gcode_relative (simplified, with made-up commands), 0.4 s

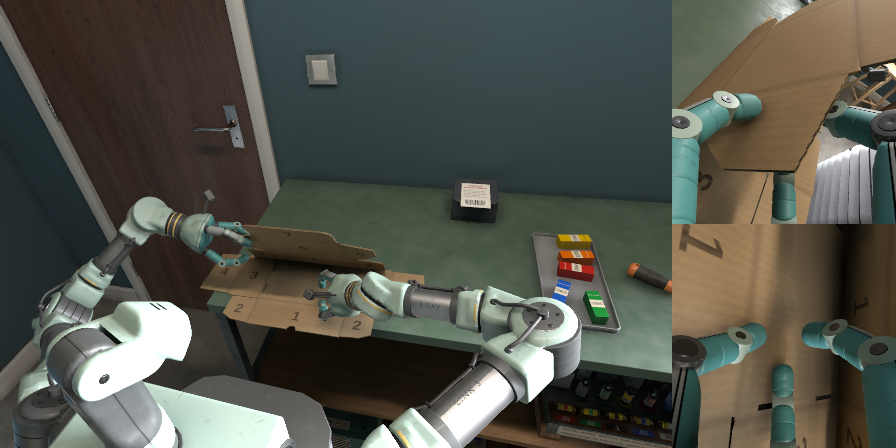R 509 -42 845, 48 62 -62, 87 -28 40, 32, tips 0 -24 147, 21 12 147, -22 11 147. L 523 152 950, 12 -93 -34, -43 -36 83, 39, tips 0 28 146, 25 -13 146, -22 -13 145. Base. Camera -129 -316 1580, 74 27 -61, 28 -96 -9

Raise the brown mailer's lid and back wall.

T1 G91 G1 X1.0 Y-0.3 Z18.8 A0.0 B0.2 C-0.3 S46.0
T1 M100 (thumb) 0.0 -3.0 -0.2
T1 M100 (index) 1.3 1.0 -0.1
T1 M100 (middle) 0.3 2.2 -0.4
T2 G91 G1 X30.4 Y52.7 Z16.3 A0.7 B10.0 C4.0 S45.7
T2 M100 (thumb) 0.0 1.3 0.0
T2 M100 (index) 3.1 -1.7 0.1
T2 M100 (middle) -2.2 -1.5 0.4
